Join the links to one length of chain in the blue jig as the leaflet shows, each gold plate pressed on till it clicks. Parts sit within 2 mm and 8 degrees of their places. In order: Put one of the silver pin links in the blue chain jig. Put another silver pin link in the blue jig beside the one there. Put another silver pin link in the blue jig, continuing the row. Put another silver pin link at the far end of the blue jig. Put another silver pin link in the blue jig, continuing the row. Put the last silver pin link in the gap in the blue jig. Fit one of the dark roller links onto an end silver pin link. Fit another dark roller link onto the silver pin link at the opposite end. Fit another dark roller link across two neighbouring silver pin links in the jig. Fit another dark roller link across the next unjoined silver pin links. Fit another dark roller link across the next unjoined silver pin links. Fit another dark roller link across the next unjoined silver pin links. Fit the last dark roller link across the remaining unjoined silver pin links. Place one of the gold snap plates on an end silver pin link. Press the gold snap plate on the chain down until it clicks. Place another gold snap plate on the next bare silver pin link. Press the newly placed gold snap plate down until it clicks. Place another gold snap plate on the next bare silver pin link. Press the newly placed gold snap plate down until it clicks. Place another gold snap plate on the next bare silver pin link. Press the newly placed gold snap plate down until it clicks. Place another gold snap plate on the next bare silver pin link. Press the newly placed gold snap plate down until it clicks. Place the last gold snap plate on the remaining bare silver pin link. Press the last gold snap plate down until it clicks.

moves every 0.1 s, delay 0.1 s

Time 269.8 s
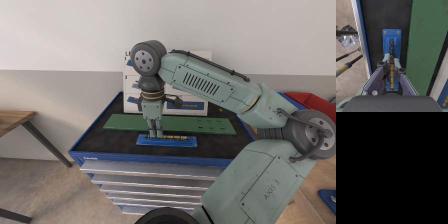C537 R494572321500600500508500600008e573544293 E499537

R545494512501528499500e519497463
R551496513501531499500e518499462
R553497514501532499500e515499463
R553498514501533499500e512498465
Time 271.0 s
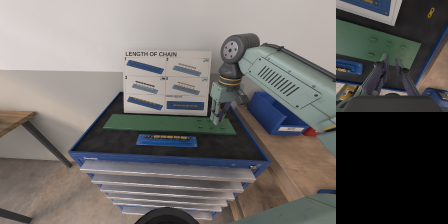C537 R556569338504600500599496514019e584541259 E499537

R534506537500520498500e493497526
R522507547500513498500e490499539
R512508552501506498500e487501546
R505510548501502499500e487505543
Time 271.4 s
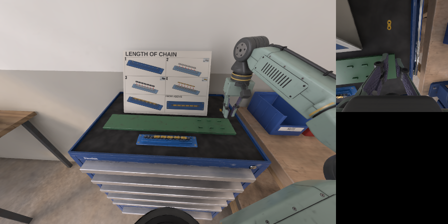C537 R571572352505600498598494483019e582540269 E499537

R501510540e487505535
R499509529
R499508518
R499506509
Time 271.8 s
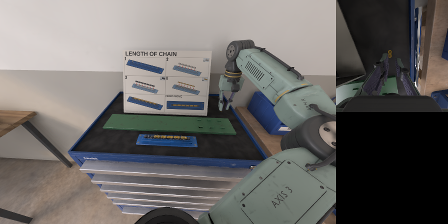C537 R573575369506600498598494480019e576541284 E499537

R499504503
hold
hold
hold
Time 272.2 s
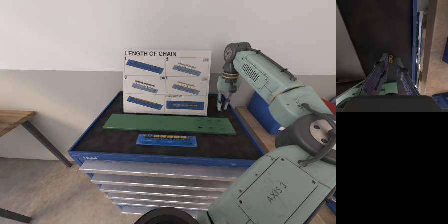C537 R573577371506600498598494481018e576543286 E499537

R500500500500500500492
hold
hold
hold
hold
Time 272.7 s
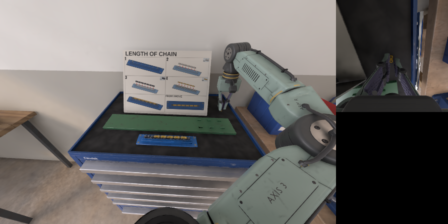C537 R573577371506600498598494481011e576543286 E499537

R500501501
R500503501
R500504501
R500504500
R500503500
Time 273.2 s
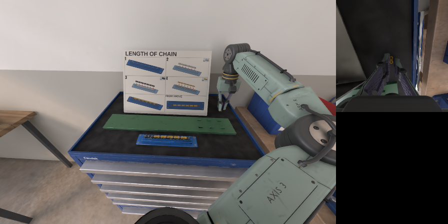C537 R573578371506600498598494481011e576543286 E499537

R500503500
hold
hold
hold
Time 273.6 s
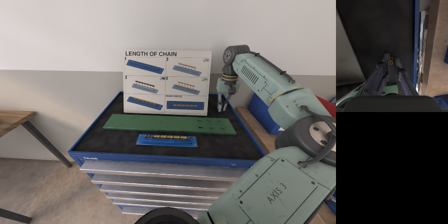C537 R573579371506600498598494481011e577544286 E499537

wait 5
R500502500
R500504500
hold
hold
hold
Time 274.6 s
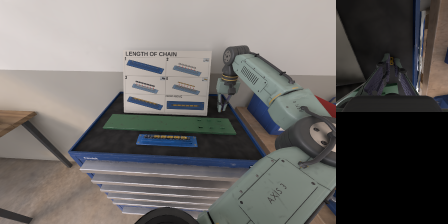C537 R573580372506600499598494481010e577544286 E499537

R500503500500500501500
R500503500500500502500
R501503500500500502500
R501502500500500502500
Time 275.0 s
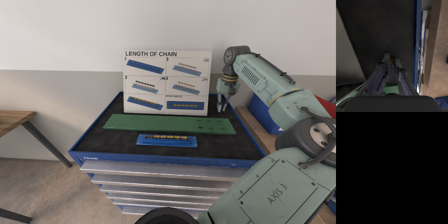C537 R573580372504600499598496481011e577544286 E499537

hold
hold
R501502500500501500500
R501502500500501500490
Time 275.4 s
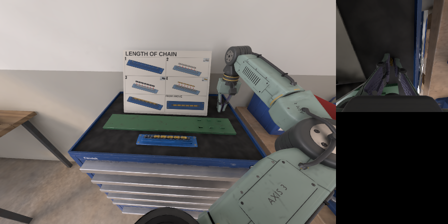C537 R573580372503600499598497481010e577545286 E499537

R501502500500500500500
hold
hold
hold
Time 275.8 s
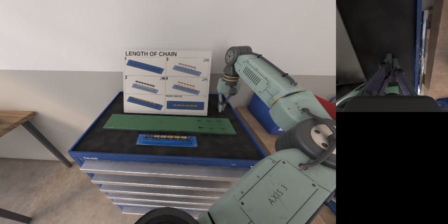C537 R573580372502600500598498481001e578545286 E499537

hold
hold
hold
hold
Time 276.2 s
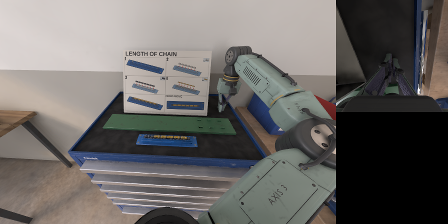C537 R573580372503600500598497481001e578545286 E499537

hold
R501495498
R500489493
R498484476e506489478
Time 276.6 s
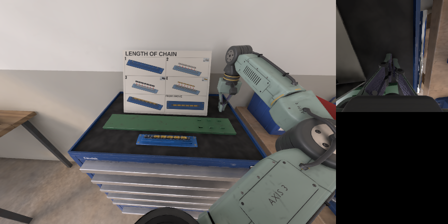C537 R573579371503600499598497481001e577545285 E499537

R497483458e512488461
R495486448e514492453
R490491449499499500500e511495455
R476495461498497496500e506497473
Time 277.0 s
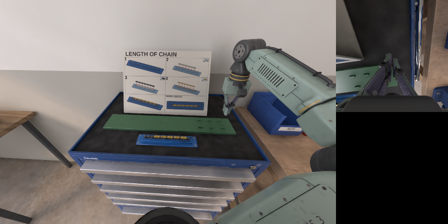C537 R571573354503600500598497481001e582541271 E499537

R461496474497496493500e501497492
R452499491497495491500e494495514
R450501503498494490500e488490525
R452503507498494491500e485486527
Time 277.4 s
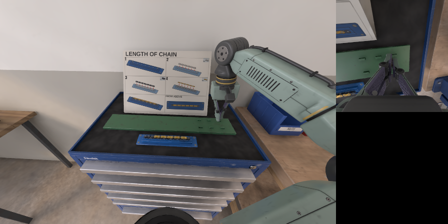C537 R555572345515599498598485487001e582539266 E499537

R461504506499495493500
R474506504500497495500
R484506503500498497500
R492504502
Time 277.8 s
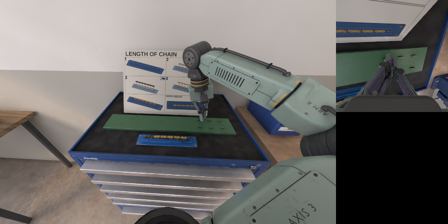C537 R540574347525597498596474494001e577534276 E499537

hold
R500501500
hold
hold
hold
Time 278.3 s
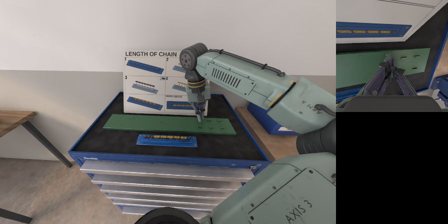C537 R539575347525597498597474494001e576535277 E499537

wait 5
R500502500
R500504501
R500504501
R500503500
R500502500
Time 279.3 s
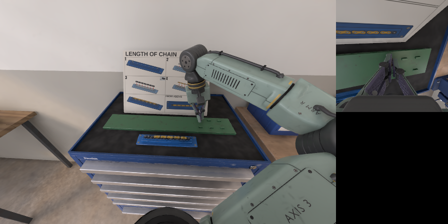C537 R539576348525597498597474494001e576535277 E499537

R500502500
R500502500
hold
hold
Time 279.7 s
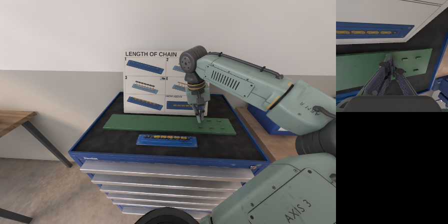C537 R539577348526597498596474494001e576535278 E499537

R500501500500500500514
hold
hold
hold
hold
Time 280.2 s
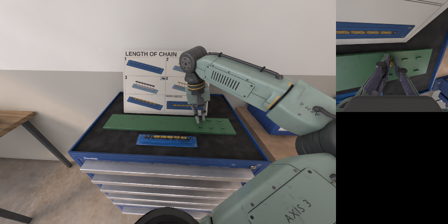C537 R539577348526597499596474494016e577536277 E499537

hold
R500501500500500504500
R501501500500500511500
R501501500501500516500
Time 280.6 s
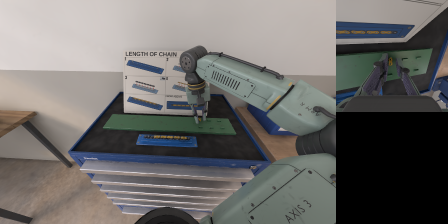C537 R539577347524597499597476494020e577536277 E499537

R501501500501500517500e513519489
R501500500501500513500
R501500500501500506500
R500500500500500502500
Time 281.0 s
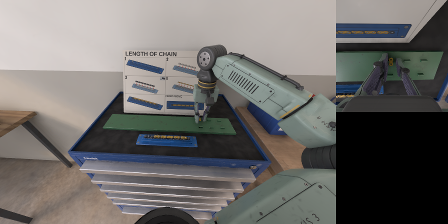C537 R539577347502600500600498494020e582543273 E499537

hold
hold
R500500500500500500480
hold
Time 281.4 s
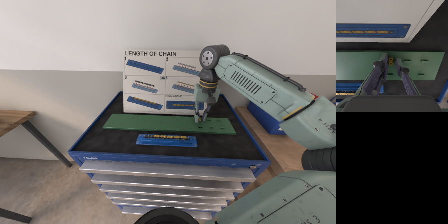C537 R539577347500600500600500494020e582544273 E499537

hold
hold
hold
hold
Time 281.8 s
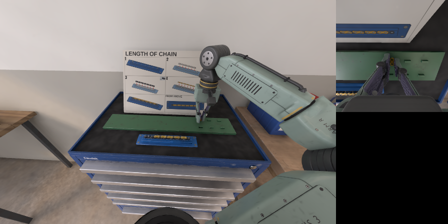C537 R539577347500600500600500494010e582544273 E499537

hold
hold
R500498500
R500495500
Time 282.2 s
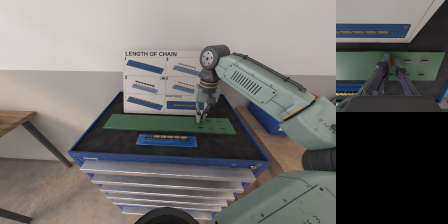C537 R539577347500600500600500494010e582544273 E499537

R492490497500493500500
R478485490500482500500
R468485485499474500500e496498510
R464490483499470501500e496500512
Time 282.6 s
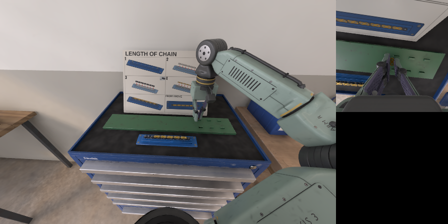C537 R533572345500600500599500512010e582543275 E499537

R464495483498470501500e495500513
R464497482498469501500e493491507
R463498482498469501500e492490508
R464498482498469501500e492498515
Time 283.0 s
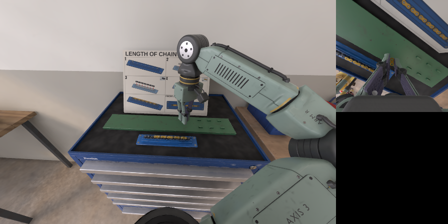C537 R518570337500600498584501554010e579542279 E499537

R464500483498469501500e491504522
R464501484498470501500e490505524
R464501483499470501500e487504526
R464502483499470500500e486504527
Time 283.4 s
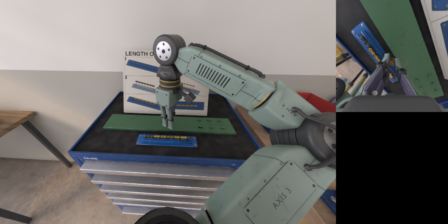C537 R502569330501600496552504586010e575541287 E499537

R467504484498472500500e484504527
R470505485498475500500e484504525
R478506489499481501500e487505519
R486506493500487501500e492504512
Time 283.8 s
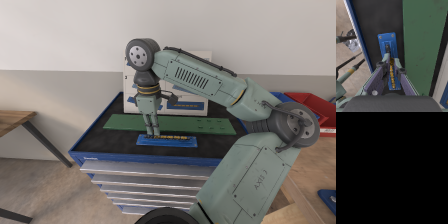C537 R489571323503600494514505599010e568543299 E499537

R492505497500493500500
R496503499
R499502499
hold
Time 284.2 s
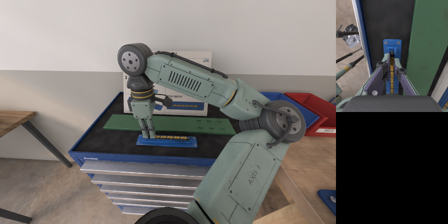C537 R486573321504600495505505600010e565544302 E499537

R500500500
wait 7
R500502500500499500500
R500504500
R500504500500499499500
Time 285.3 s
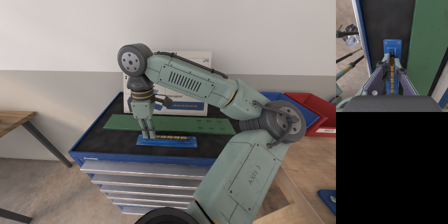C537 R486574321503600495505505600010e566544302 E499537

R500502500
R500501500
hold
hold
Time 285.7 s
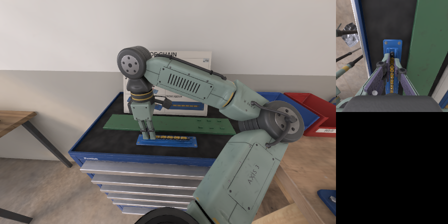C537 R486575321504600495504505600010e565545303 E499537

hold
hold
hold
hold
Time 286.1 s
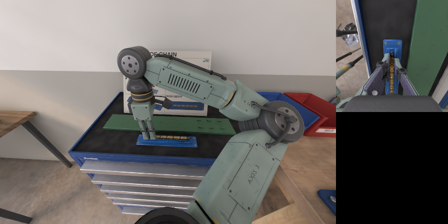C537 R486575321504600495504505600010e565545303 E499537

R500500500500500500510
R500500500500500500505
hold
hold
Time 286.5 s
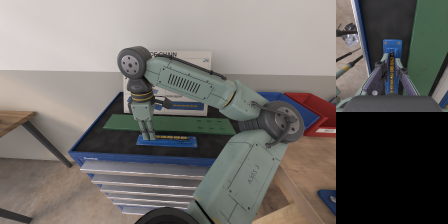C537 R486575321504600495504505600015e565545303 E499537

R500499500501500501500
R500496500504501503500
R500494499505501504500
hold
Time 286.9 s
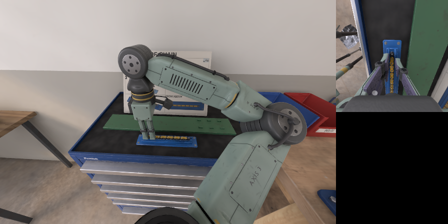C537 R486574321502600498505502600015e566545302 E499537

R500499500501500501500
hold
hold
R500500500500500500494
hold
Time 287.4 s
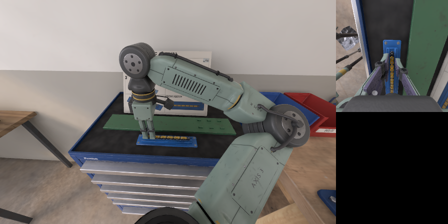C537 R486573321500600500505500600015e567546301 E499537

hold
hold
R500501500
R500503500e502496495
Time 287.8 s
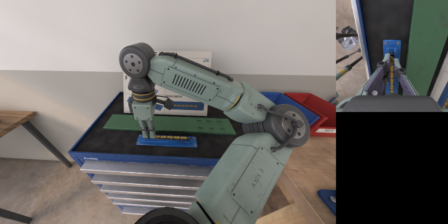C537 R486573321500600500505500600008e567546301 E499537

R500505500e503492491
R500507500e503492491
R500509500e503496493
R500512500e503501497
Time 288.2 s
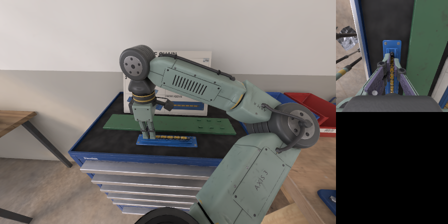C537 R486575321500600500505500600008e568543298 E499537

R500514500e503505500
Re503506501
R500512501
R500506501
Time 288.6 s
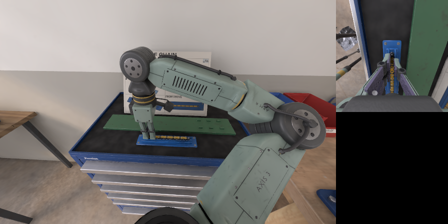C537 R486575322500600501505499600008e568542298 E499537

R500500501
R500496500
R500493500
R500494500
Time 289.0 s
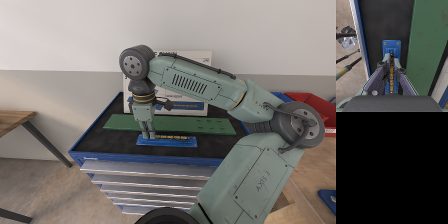C537 R486574321500600500505500600008e568542297 E499537

R500497500
R500499500
hold
hold
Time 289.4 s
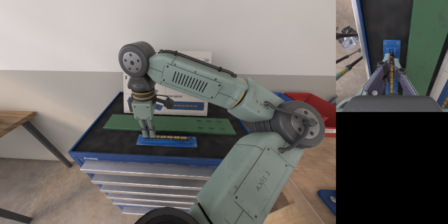C537 R486573321500600500505500600008e568541298 E499537

R500496500500500500540
R501490500500500500540
R505477499500500500540e498490494
R511467498500500500540e499487490
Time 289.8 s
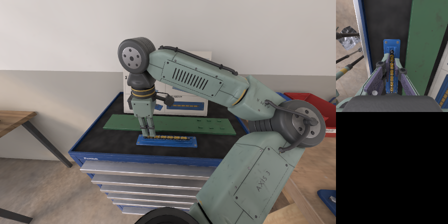C537 R486569321500600500505500600015e568541297 E499537

R520466496500500500540e505492487
R528472495500500500533e511499484
R531483495e514502481
R529492496e514500477
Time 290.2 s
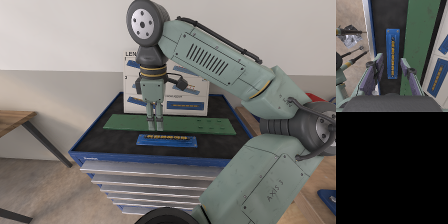C537 R496556320499600500505500600049e570537292 E499537

R521497497e511498479
R514500497e507499485
R507501499
R503501500
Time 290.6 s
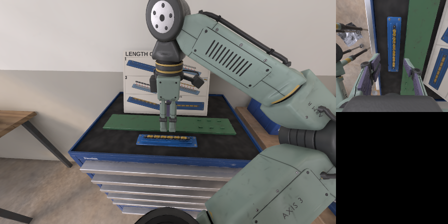C537 R504555318500600500505500600060e575537284 E499537

hold
R500501500
hold
hold
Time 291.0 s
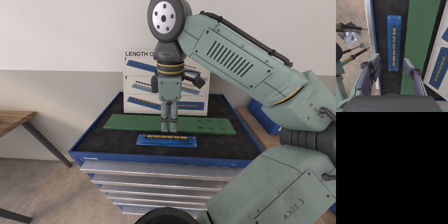C537 R504555318500600500505500600060e575538283 E499537

hold
hold
hold
hold
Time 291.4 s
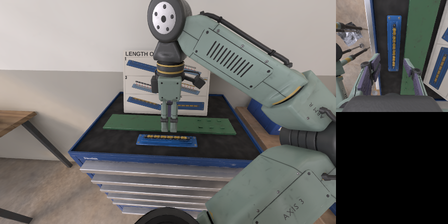C537 R504555318500600500505500600060e575538283 E499537

hold
hold
hold
hold
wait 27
done
